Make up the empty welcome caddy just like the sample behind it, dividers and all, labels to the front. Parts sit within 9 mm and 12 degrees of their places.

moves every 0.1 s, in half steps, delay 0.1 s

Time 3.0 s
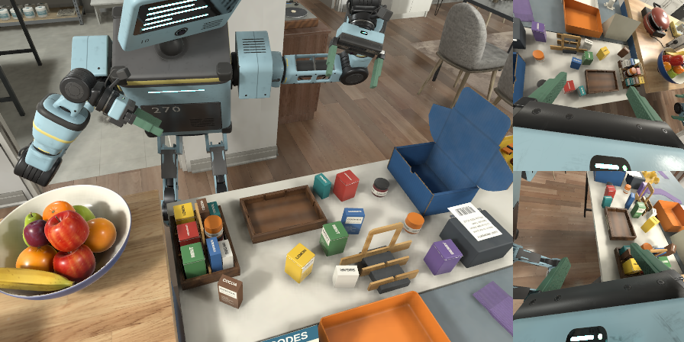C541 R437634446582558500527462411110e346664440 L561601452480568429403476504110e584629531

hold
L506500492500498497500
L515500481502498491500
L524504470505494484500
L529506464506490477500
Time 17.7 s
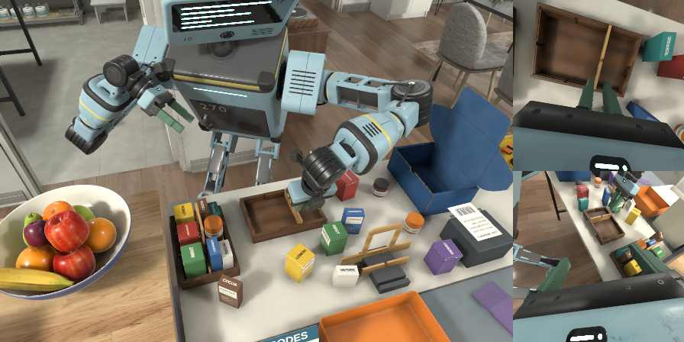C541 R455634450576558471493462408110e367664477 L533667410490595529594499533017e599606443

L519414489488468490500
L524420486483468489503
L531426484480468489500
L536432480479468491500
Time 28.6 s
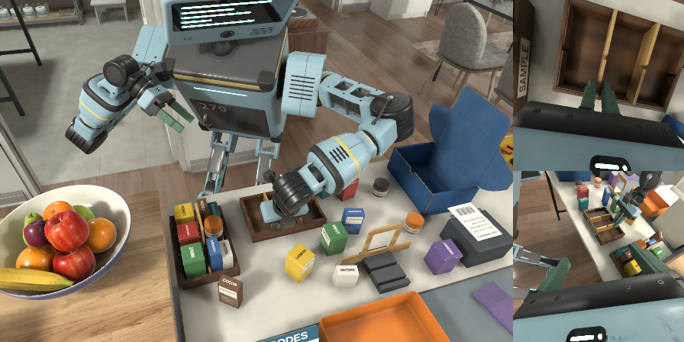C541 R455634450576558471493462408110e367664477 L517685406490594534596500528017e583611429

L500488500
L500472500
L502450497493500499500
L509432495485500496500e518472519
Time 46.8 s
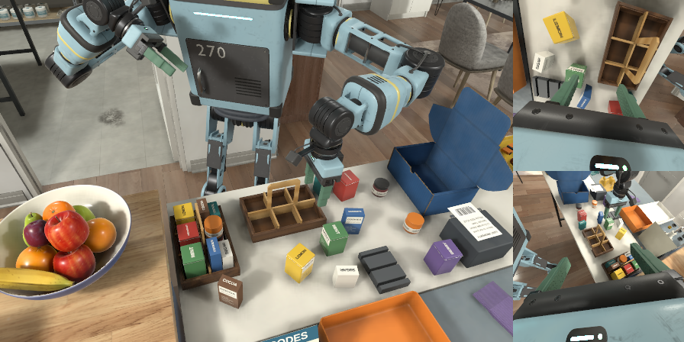C541 R455594450576558471494462408110e364614495 L540652401499600499473500596077e600594451

L551562459505500484500
L526558477503500490500
L509542492499500494500
L501518498
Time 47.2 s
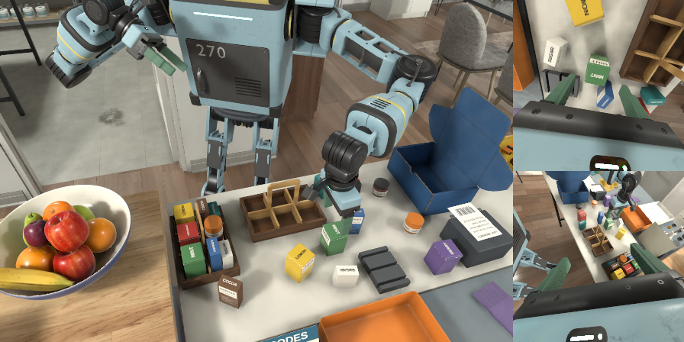C541 R455594450576558471494462408110e364614495 L551663391510599504473499596080e596598447

L500504500
hold
hold
L500514500
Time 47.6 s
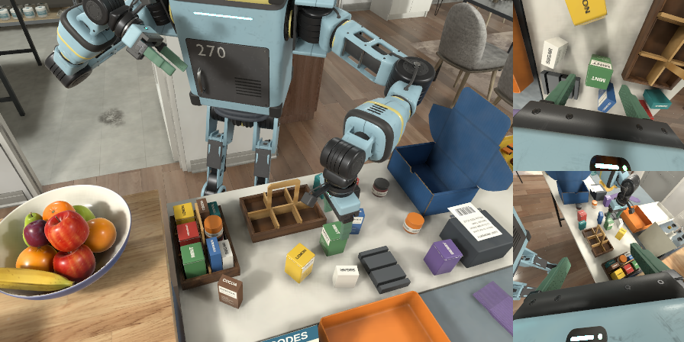C541 R455594450576558471494462408110e364614495 L552666391511599503473500596080e595598447

L502530501501502498500
L504540501
L503542500
L504536501
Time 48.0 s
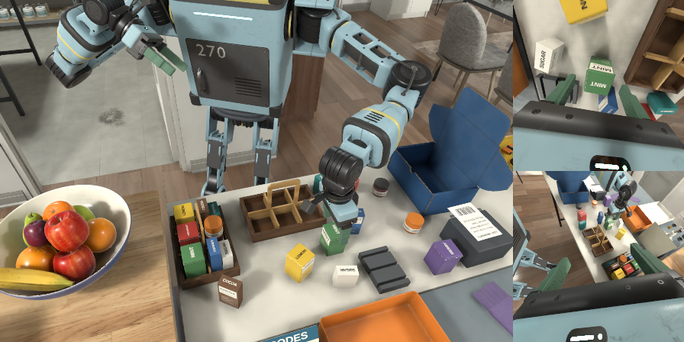C541 R455594450576558471494462408110e364614495 L552674391512599504474500597080e594601447

L504524501
L503514500
hold
hold
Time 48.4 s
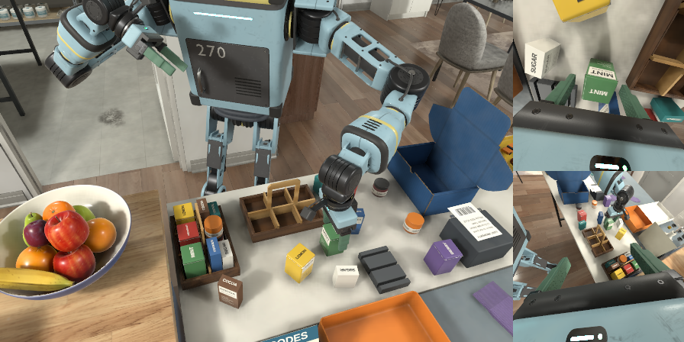C541 R455594450576558471494462408110e364614495 L553677391512599503474500597080e594603447

L500498500500500500460
L500498500500500500460
L500500500500500500460
L500500500500500500460
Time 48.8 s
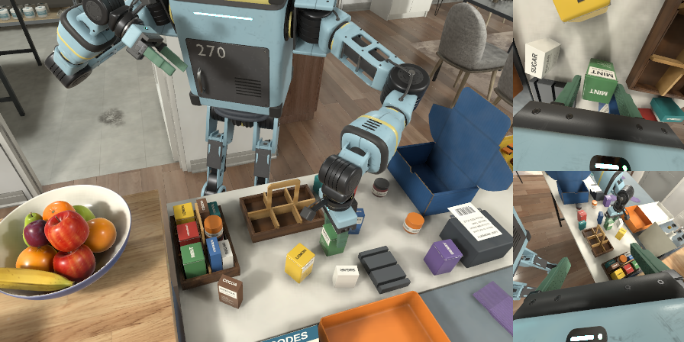C541 R455594450576558471494462408110e364614495 L553677391512599503474500597050e594603447

L500500500500500500460
L500500500500500500490
L500500500500500500490
L500500500500500500490
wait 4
L500478500500502500500
L499458502500508500500
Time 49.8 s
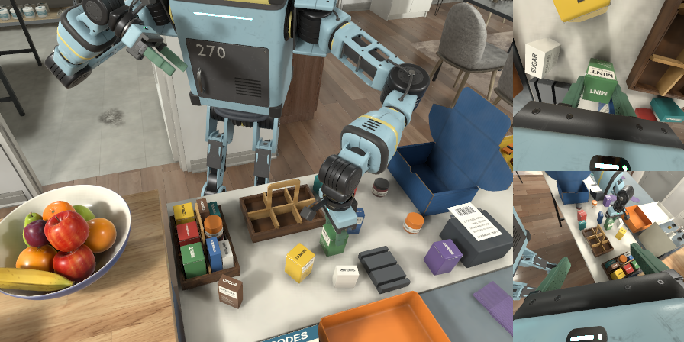C541 R455594450576558471494462408110e364614495 L553675391512599503475500597049e594602447

L499450502500520500500
L498454503500532500500
L498456503500536500500
L498460506500538500500
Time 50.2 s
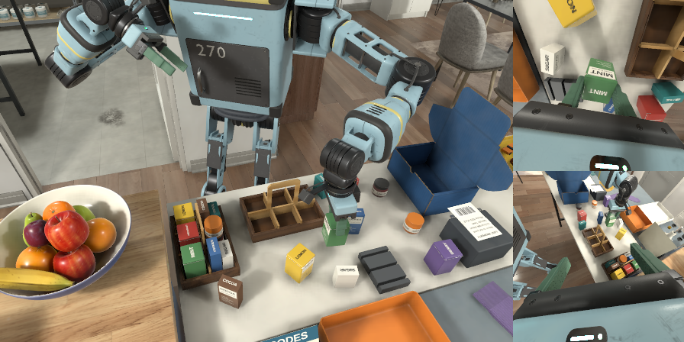C541 R455594450576558471494462408110e364614495 L553666392512599501492500600049e596599448

L495460506500538500500
L494462511500538500500
L493464512500538500500
L490466515501538498500
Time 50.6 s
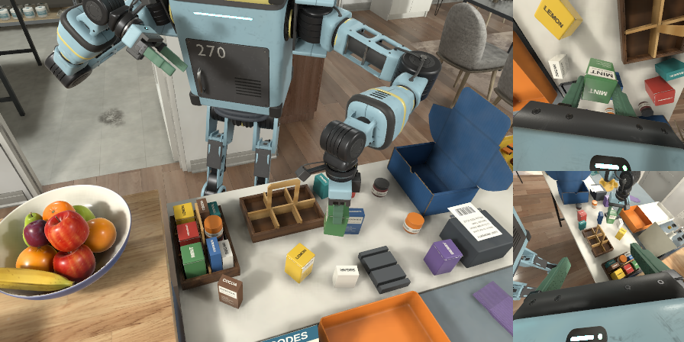C541 R455594450576558471494462408110e364614495 L552658394512599497521501598049e599595450

L489468520500538500500e512480507
L488472524500538500500
L485478529500538500500
L483482530500538500500
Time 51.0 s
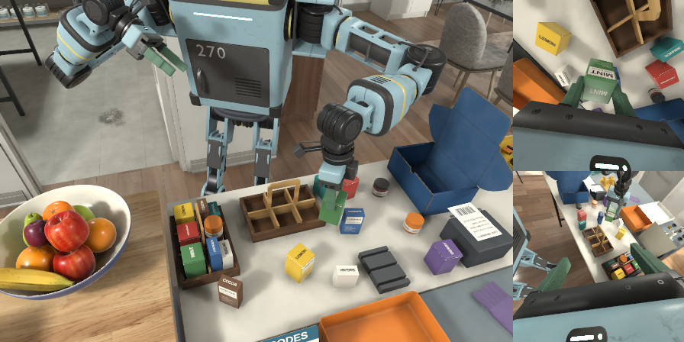C541 R455594450576558471494462408110e364614494 L549650399510599493552501585049e602592452

L482488532500538500500
L481494533500538500500
L481502533501538498500
L481508533503538500500
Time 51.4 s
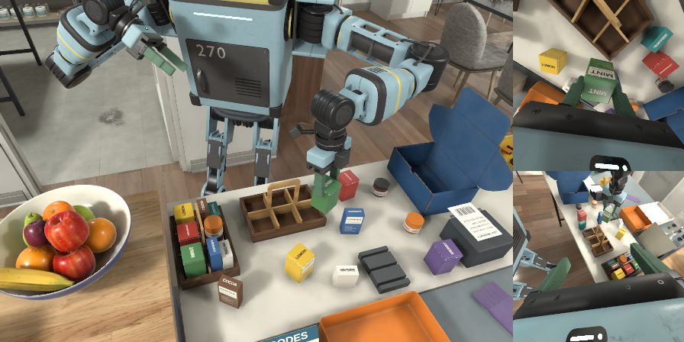C541 R455594450576558471494462408110e364614494 L545649407508599490575500566049e605591454

L483516530502538501500
L486522527500538500500
L488530521500536500500
L492536514500534500500
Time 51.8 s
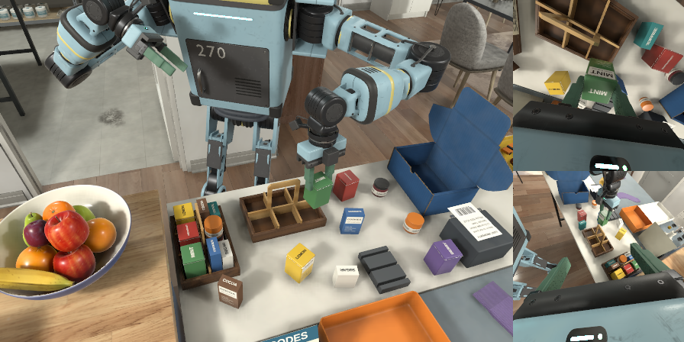C541 R455594450576558471494462408110e364614494 L541654412505599489591500542049e606593456

L495540509500526500500
L496538505500518500500
L499522502
L500506500500502500500
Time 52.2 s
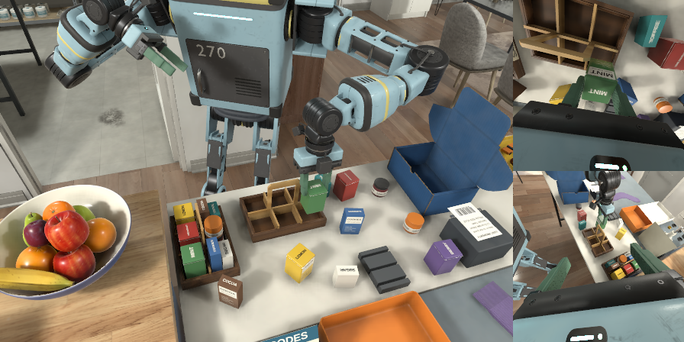C541 R455594450576558471494462408110e364614494 L541661414503599489596500528049e606595456

hold
hold
L497510510
L495522519
L498534516
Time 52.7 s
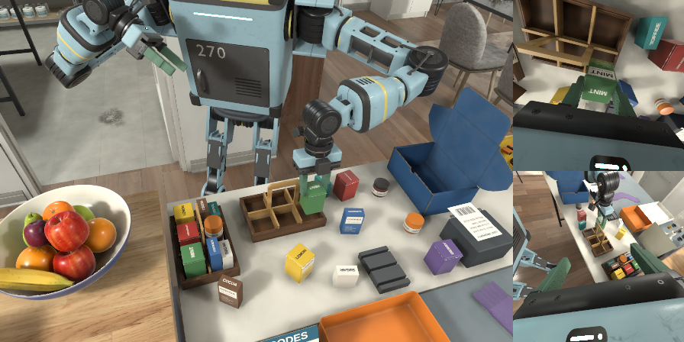C541 R455594450576558471494462408110e364614494 L540663415503599489596500528049e606595456

L498542509
L498538503e494506495
L500530500
L501522498
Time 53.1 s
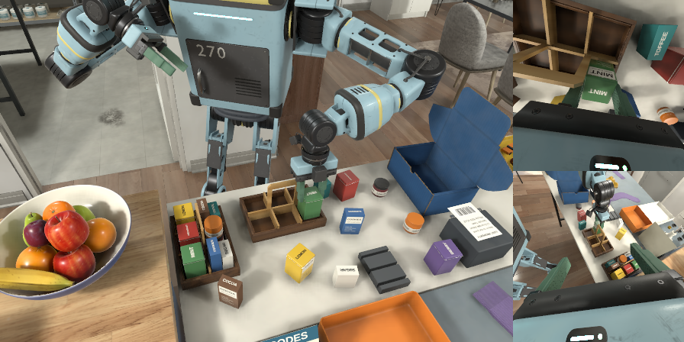C541 R455594450576558471494462408110e364614494 L540671417503599489596500528049e605598456

L500520500
L500510500498502499500
hold
L499500502500500500500
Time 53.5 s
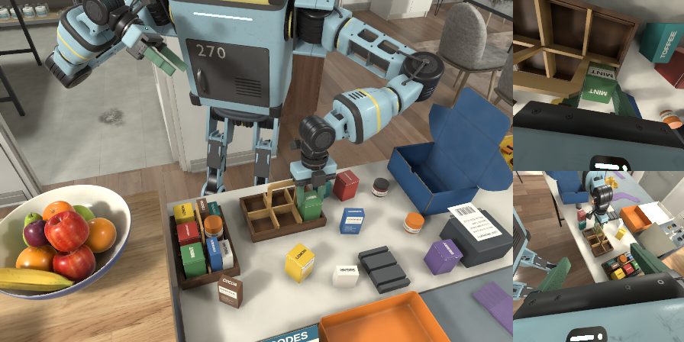C541 R455594450576558471494462408110e364614494 L540674417503599488596500527049e605599456

hold
L500500500500500500510
L500500500500500500507
hold
hold
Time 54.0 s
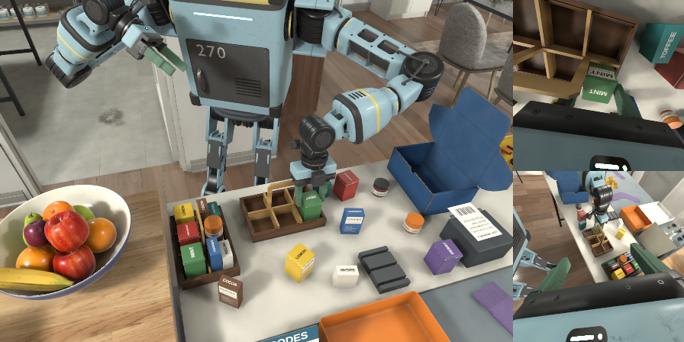C541 R455594450576558471494462408110e364614494 L540674417503599488596500527056e605599456

L500496500
L500480500
L498462496500498500500
L493450474498492499500
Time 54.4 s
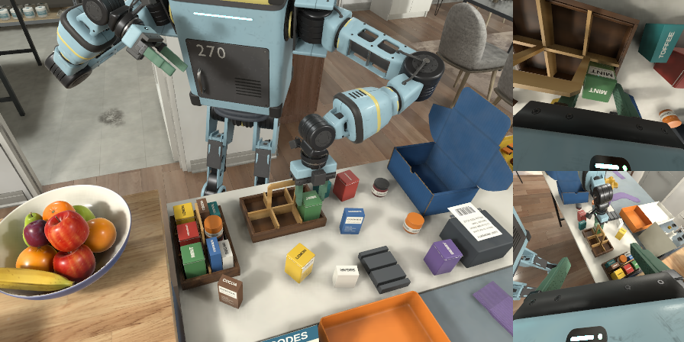C541 R455594450576558471494462408110e364614494 L540673417503599488596500527056e605598456

L484448449497484498512
L476462424494474498500
L471482408491468498521
L471494402491468498500
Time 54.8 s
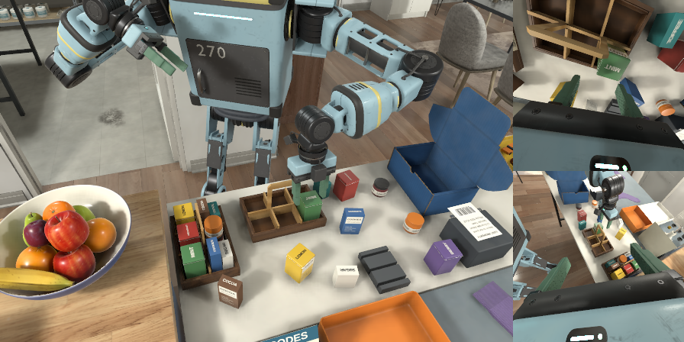C541 R455594450576558471494462408110e364614494 L536662404507599486591500542075e597597448

L472498403493466497500
L471502405494466495500
L473508412494470495500e418502458
L480516433494480495500
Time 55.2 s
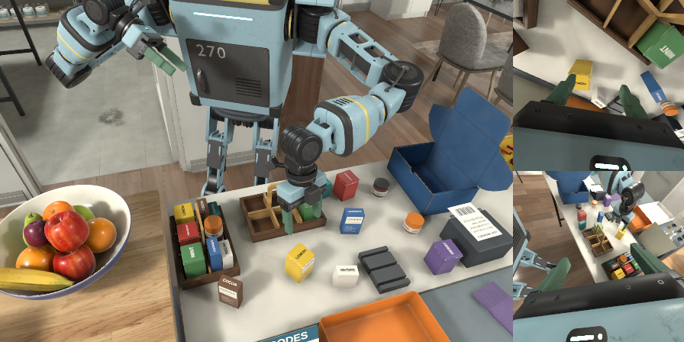C541 R455594450576558471494462408110e364614494 L529662383514598484577500564079e580598438

L488520457494490498500
L497518482498496499500
hold
hold
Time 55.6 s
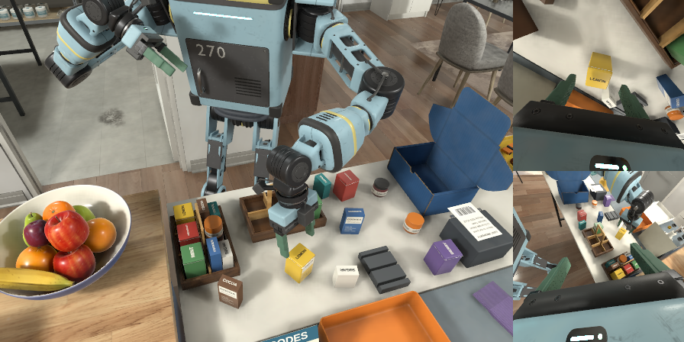C541 R455594450576558471494462408110e364614495 L527666375517597483572500569079e574599436

hold
L504516495
L510532490
L513544490497500500500
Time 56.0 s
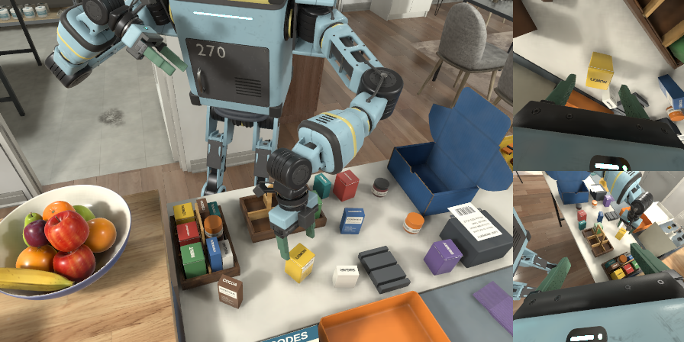C541 R455594450576558471494462408110e364614495 L528669374517597483572500569079e573601436

L510546490
L508540493
L504528495
L502514497
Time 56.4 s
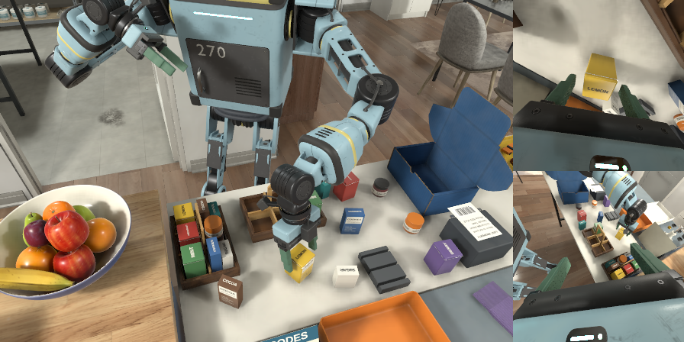C541 R455594450576558471494462408110e364614495 L529678372516597482572501569079e572605436

hold
hold
L500500500500498500460
L500500500500498500460
L500500500500500500460
